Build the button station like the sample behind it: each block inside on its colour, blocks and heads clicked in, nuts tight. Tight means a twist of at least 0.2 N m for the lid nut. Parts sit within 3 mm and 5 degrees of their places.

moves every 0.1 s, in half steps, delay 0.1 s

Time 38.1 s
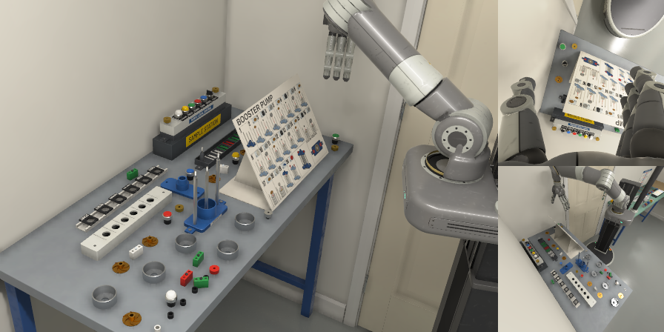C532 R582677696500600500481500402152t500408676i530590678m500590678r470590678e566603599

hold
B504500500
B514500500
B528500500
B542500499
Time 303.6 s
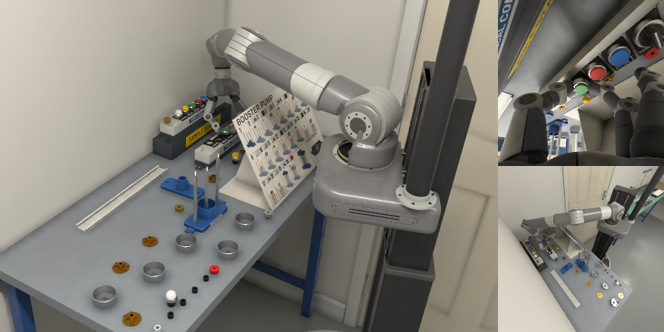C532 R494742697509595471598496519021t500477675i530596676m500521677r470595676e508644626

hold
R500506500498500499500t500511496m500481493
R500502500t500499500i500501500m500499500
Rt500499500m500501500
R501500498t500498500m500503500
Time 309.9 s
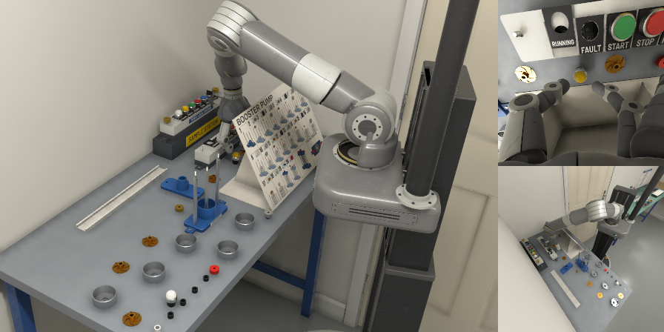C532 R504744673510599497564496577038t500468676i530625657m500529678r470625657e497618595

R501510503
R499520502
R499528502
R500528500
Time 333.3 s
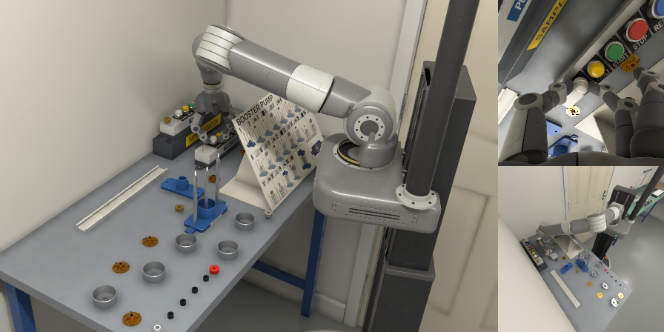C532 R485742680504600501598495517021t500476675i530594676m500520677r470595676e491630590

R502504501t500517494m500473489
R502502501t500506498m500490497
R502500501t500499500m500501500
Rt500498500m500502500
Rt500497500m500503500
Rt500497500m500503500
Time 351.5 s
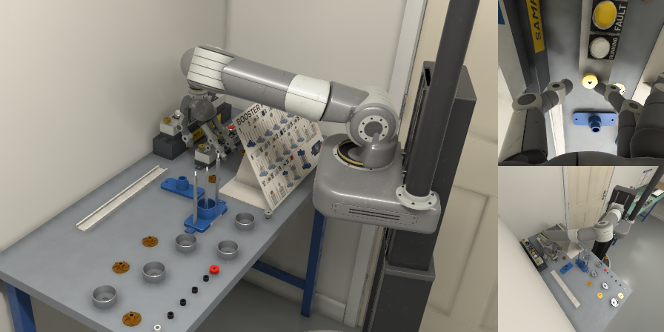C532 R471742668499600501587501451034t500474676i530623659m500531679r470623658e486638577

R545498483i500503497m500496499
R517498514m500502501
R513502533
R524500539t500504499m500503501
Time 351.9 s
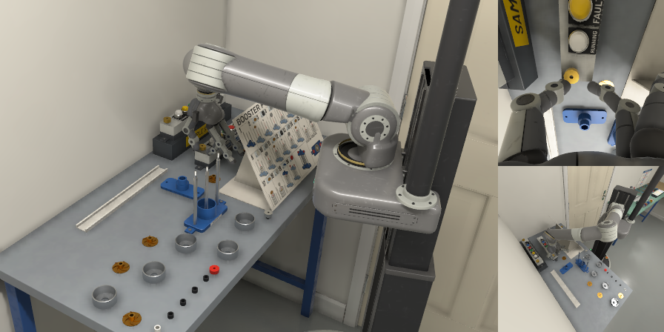C532 R477742664498600501588503452028t500470676i530622659m500522677r470623658e486635573

R534500532t500506499
R536500519t500509498
R524502505t500511498
R509500499t500511497
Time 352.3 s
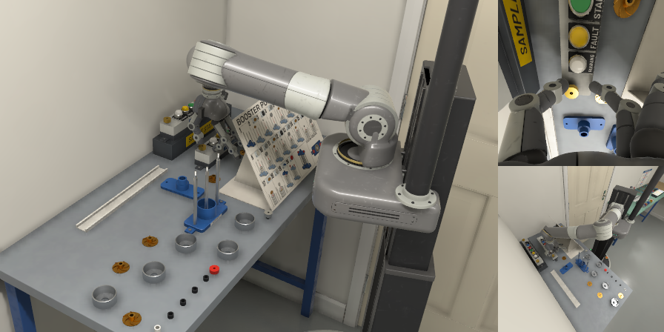C532 R483742671498600501587502451034t500467677i530622659m500524678r470623658e487635579

hold
Rt500508498
hold
hold
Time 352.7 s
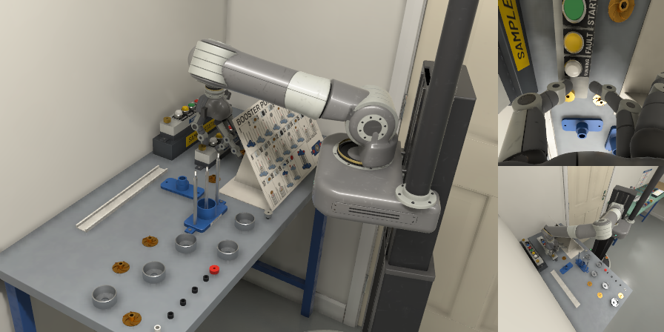C532 R484742671498600501587502451027t500474676i530622659m500524678r470623658e487635579

Rt500503499
R492500498
R463500512t500501499
R431500527
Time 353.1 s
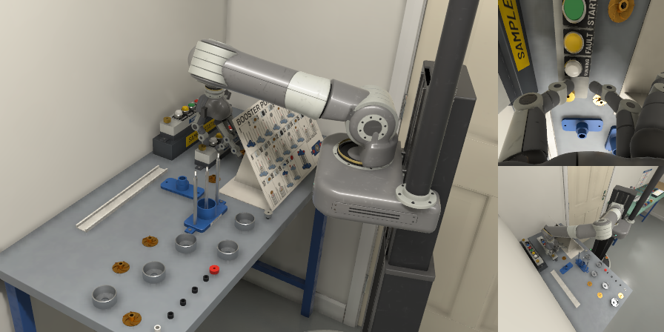C532 R484742672499600501587502451024t500477675i530622659m500524678r470623658e487635579

R443502514t500498500
R482502490t500496501
R490498472t500496501
R481500467m500496499
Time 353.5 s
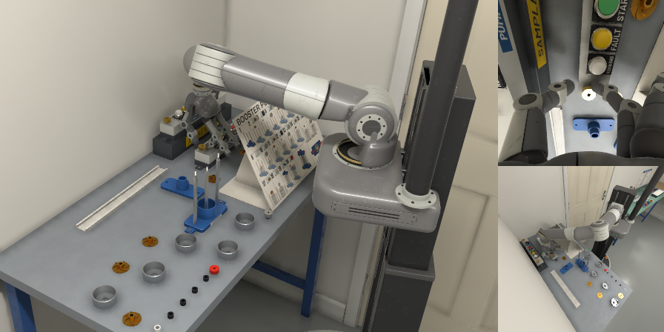C532 R475742674499600501587501451028t500476675i530622659m500528679r470623658e487638581

R474502475t500498501
R477502480m500491498
R513500473m500489498
R552500462m500489497e499484462
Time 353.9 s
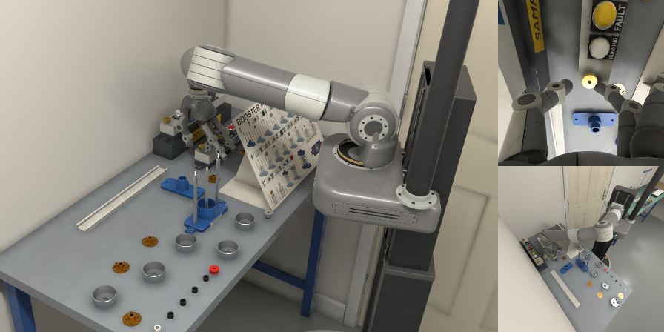C532 R471742668499600501587502451035t500473676i530622659m500531679r470623658e486638577

R548498479m500496499e501488484
R517498512m500502500r500502498
R513502533m500503501
R521500540t500504499m500503501
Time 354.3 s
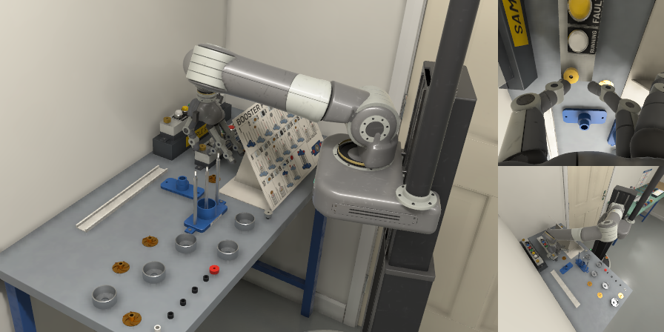C532 R477742664498600501588502452029t500470677i530622659m500522677r470623658e486635573

R534500532
R533500523t500509498
R490500524t500511497
R442500530t500511497
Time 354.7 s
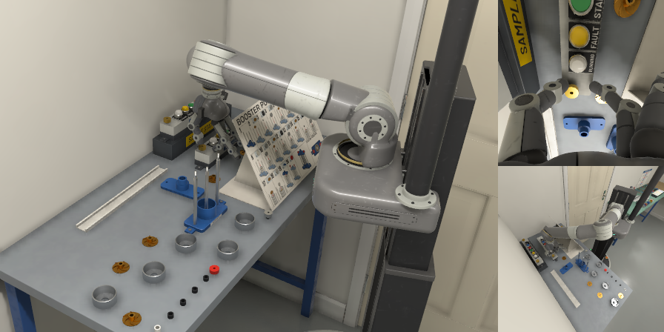C532 R482742671498600501587502451034t500467677i530622659m500525678r470623659e487635579

R449500516t500504499
R482500490t500499500
R492498472t500497501
R483500467t500497501m500496499
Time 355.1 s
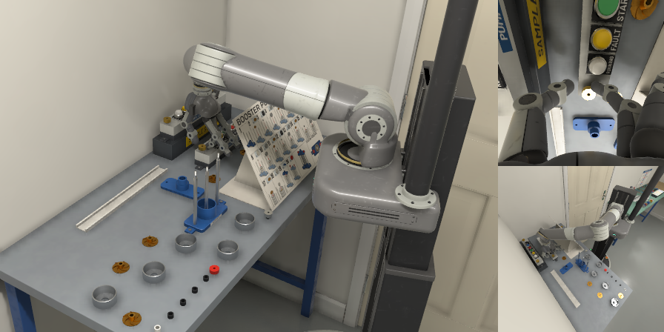C532 R475742674499600501587501451029t500476675i530622659m500528679r470623659e487638582

R474502475m500494499
R477502480m500491498
R513500473m500489498e497496470
R552500462m500489497
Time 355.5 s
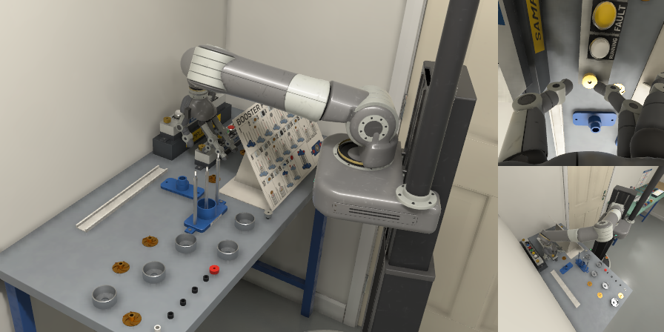C532 R471742668499600501587501451034t500474676i530622659m500531679r470623659e486638577

R548500479m500496499
R518498510m500502500
R513500533m500503501
R521500540t500504499m500503501
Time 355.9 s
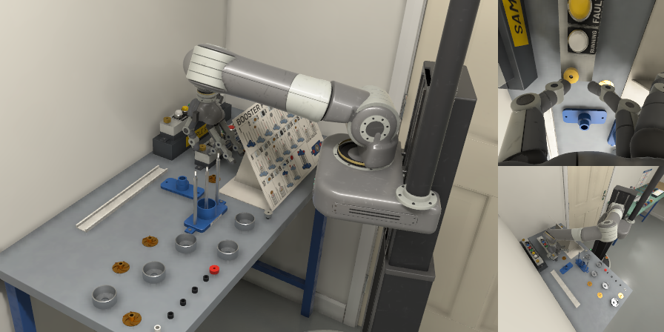C532 R477742664498600501588503452029t500470677i530622659m500522677r470623659e486635573

R534500533
R533500523t500508498
R491500522t500510497
R445500529t500510497
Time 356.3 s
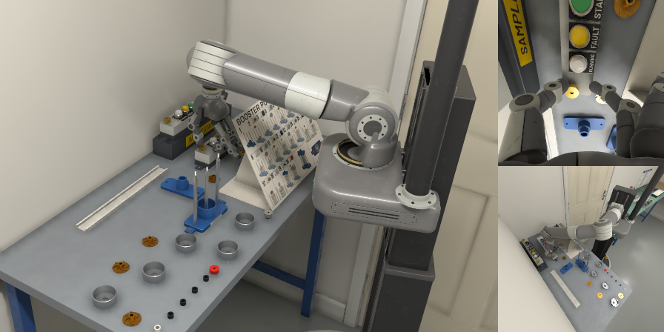C532 R482742671498600501587502451034t500467677i530622659m500525678r470623659e487635579

R449502516t500504499
R481502492t500499501
R491498474
R483500467t500498501m500496499
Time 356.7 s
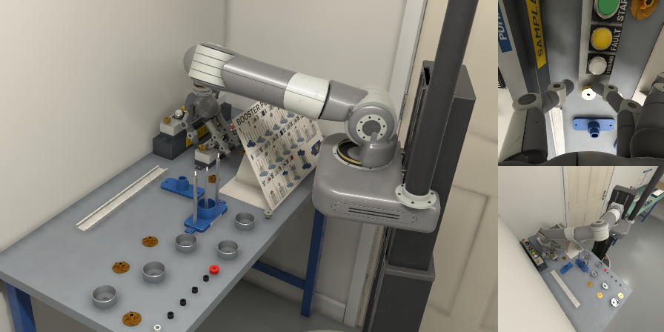C532 R475742674499600501587501451029t500475675i530622659m500528679r470623659e487638582

R475500473
R477500480t500499500m500491498
R513500473m500489498
R554500462m500489497e499482462
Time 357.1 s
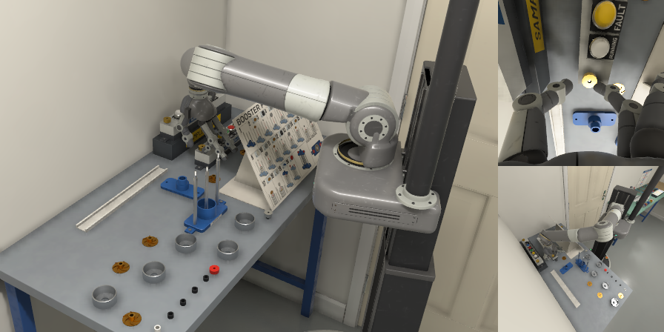C532 R471742668499600501587502451034t500474676i530622659m500531679r470623659e486638577

R548498479m500496499e500490479
R517498512m500502500e501502511
R513502533m500503501e503504532
R521502540t500504499m500503501
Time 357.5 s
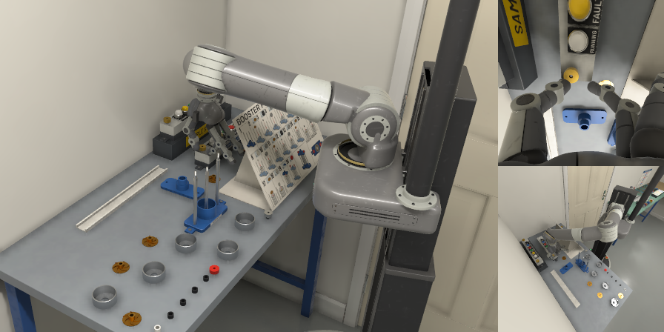C532 R478742664498600501588503452029t500470677i530622659m500522677r470623659e486635573

R534500532t500506499
R533500521t500509498
R490500524t500511497
R442500530t500511497
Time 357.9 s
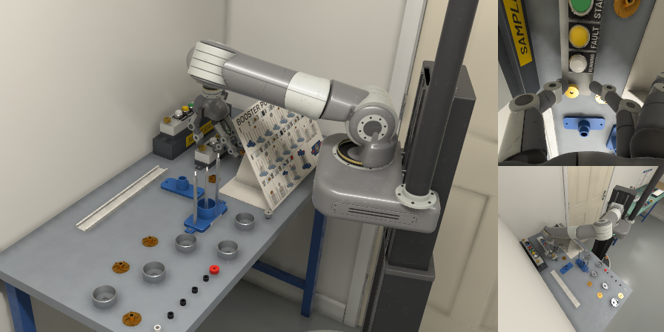C532 R482742671498600501587502451034t500467677i530622659m500524678r470623659e487635579

R449500516t500504499
R482502490t500499501
R492500472t500497501
R483500467t500497501m500496499
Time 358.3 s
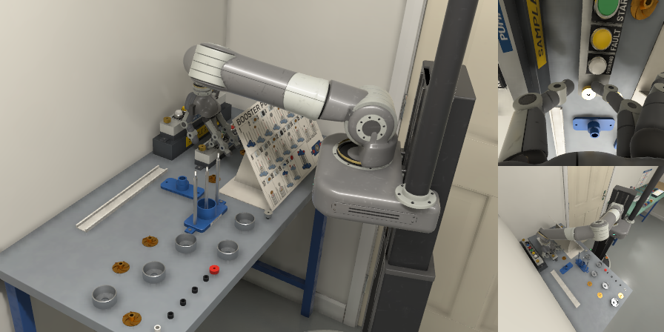C532 R475742674499600501587501451029t500476675i530622659m500528679r470623659e487638582

R474500475
R472500483m500492498
R481500492m500489498
Rm500488497
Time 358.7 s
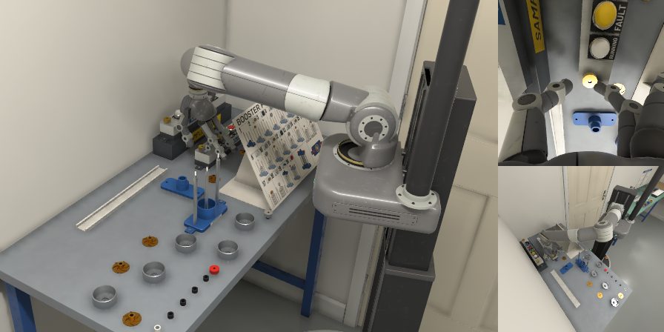C532 R471742669499600501587502451035t500473676i530622659m500532679r470623659e486638577

Rm500488497
Rm500488497
hold
Rm500489497
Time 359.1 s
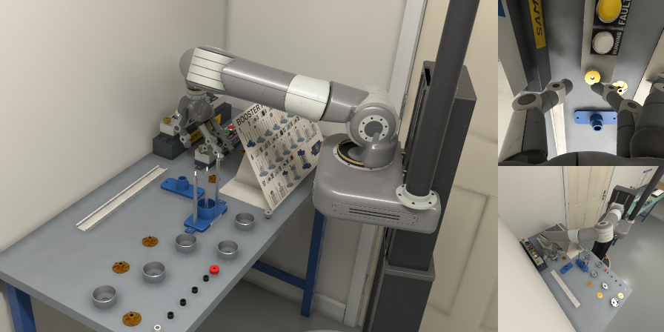C532 R470742668499600500587501451031t500473676i530622659m500527679r470623659e486638576

hold
Rm500490497
R521498492
R557498472e500482466
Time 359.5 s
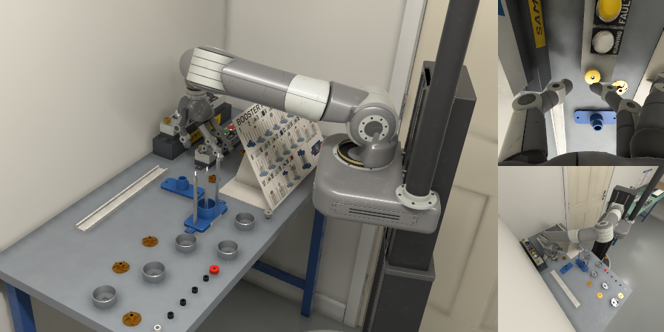C532 R470742668498600500587502451029t500473676i530622659m500525678r470623659e486638576

R558498476e500486473
R527498502m500503501e501494503
R513502527m500507502
R520502538t500504499m500508502
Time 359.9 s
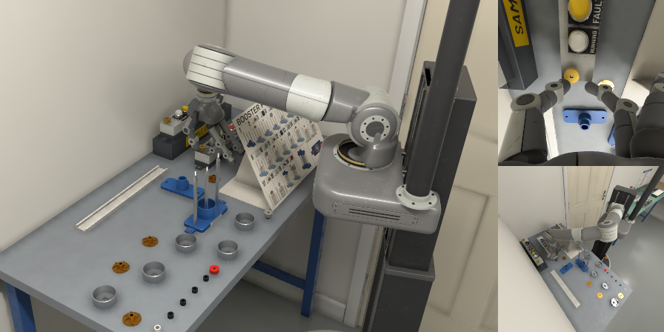C532 R478742664497600501587503451024t500469677i530623659m500517676r470623659e486635573

R530500532t500506498
R535500521t500508498
R506502523t500510498
R457502531t500511497
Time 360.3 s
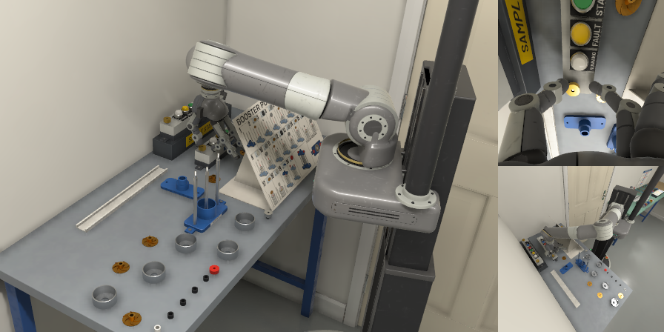C532 R482742671498600501587502451034t500467677i530623659m500524678r470623659e487635578

R443502522t500506498
R471502497t500499500
R493498477t500497501
R487498467m500496499
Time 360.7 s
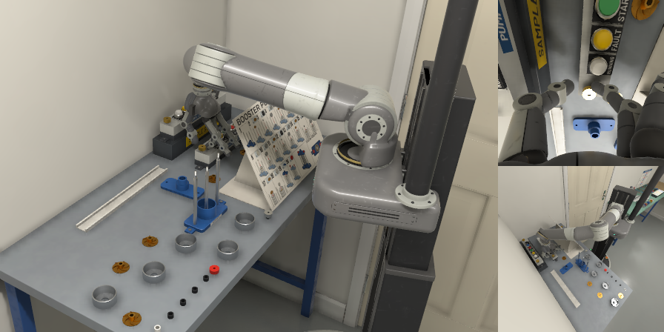C532 R475742675499600501587501451029t500476675i530623659m500528679r470623659e487638582

R477500472m500495499
R472502481m500492499
R499500477m500490498
R545500462m500488497e499482462
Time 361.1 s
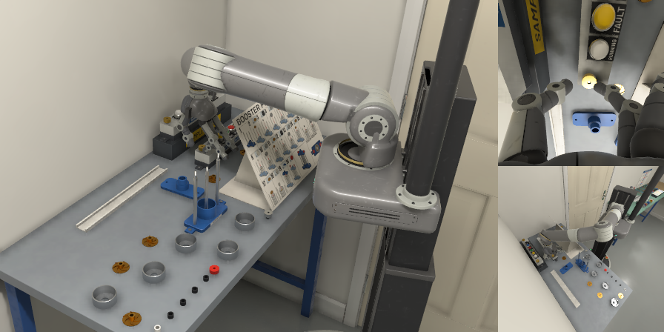C532 R471742669499600501587501451035t500473676i530623659m500532679r470623659e486638577

R553500470m500492498
R527498502m500501500
R512500529m500503501
R519502539
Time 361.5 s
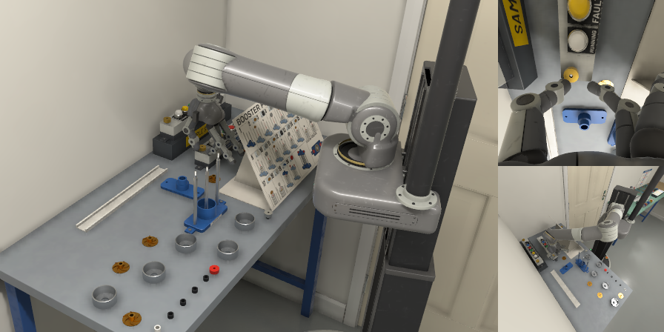C532 R478742664497600501587503452028t500470676i530623659m500521677r470623659e486635572

R531502535t500504499m500502501
R538502525t500507499
R521502521t500510498m500501500
R486502519t500511498
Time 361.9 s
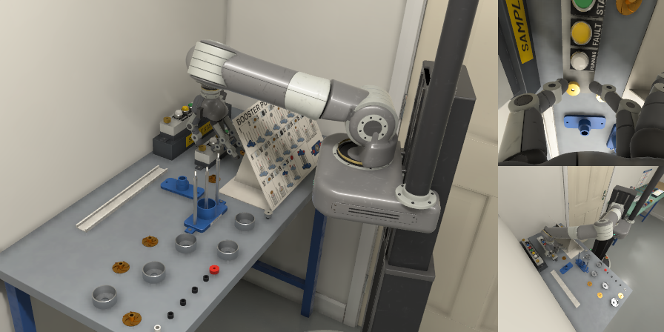C532 R482742671498600501587502452035t500466677i530623659m500524678r470623659e487635579

R467502504501498498500t500509498
R470504482501496498500t500502499
R482502476500474500500t500498500
R495500488500438500500t500497501
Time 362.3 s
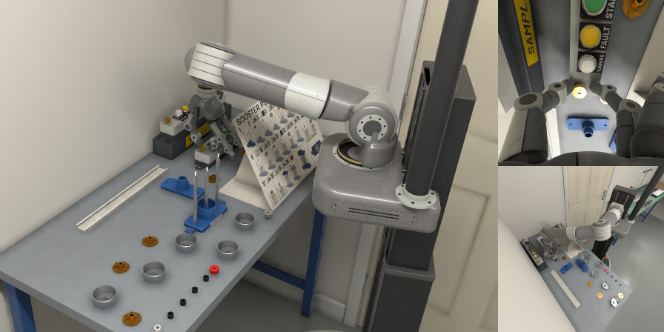C532 R477743671499600501588501452025t500476675i530623659m500525678r470623659e487637579

R501500498500416500500t500498500e511468518
R501500503500412500500t500498500
R500500500500436500500t500499500
R500500500500472500500
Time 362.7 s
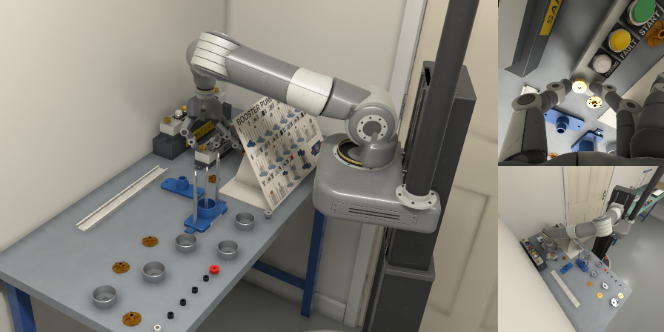C532 R477743670499600500600501506029t500472676i530623659m500524678r470623659e489630581

R500500500500494500500
Rt500501500
Ri500502498r500502498
R500500500500502500500t500505500m500496500
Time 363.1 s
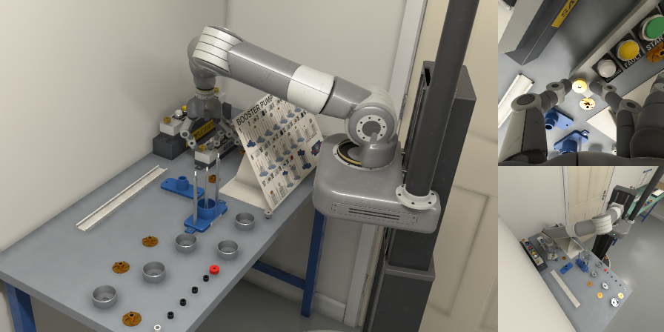C532 R477743670499600500598501519029t500472676i530623659m500525678r470623659e490629582

R500500500500504500500
R500500500500506500500t500499500m500496500
R502500501500510500500t500499500m500496500
R502500501500522500500m500496500
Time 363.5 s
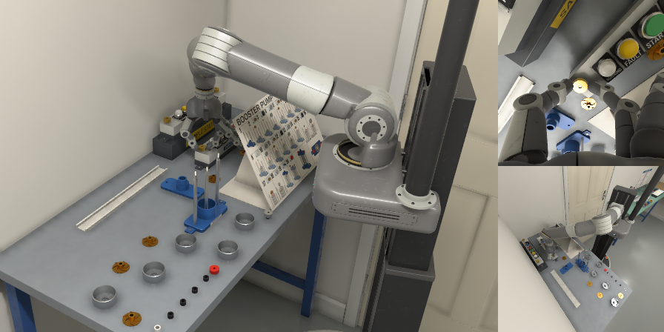C532 R477743670499600500599501516024t500474676i530622659m500521678r470622659e490629582

R500500500500536500500m500495500
R498500499500546500500t500506498i500502498m500493497r500502498
R499500497499548502500t500516495i500499501m500479491r500499501
R499500497499548502500t500525490i500496504m500466482r500495504e491524482
